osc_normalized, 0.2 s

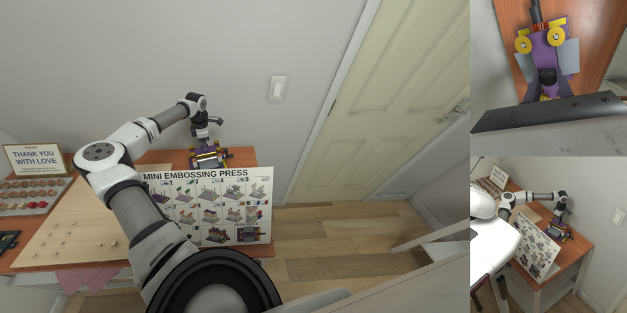R 834 -28 137, 0 -1 -100, -100 -4 0, 30. Base. Head -15 46. Camera 248 -21 653, 67 -18 -72, -26 -97 0

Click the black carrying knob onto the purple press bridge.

[0.001, 0.000, -0.012, 0.000, 0.000, 0.000, 0.26, 0.000, 0.000, 0.000, 0.000, 0.000]
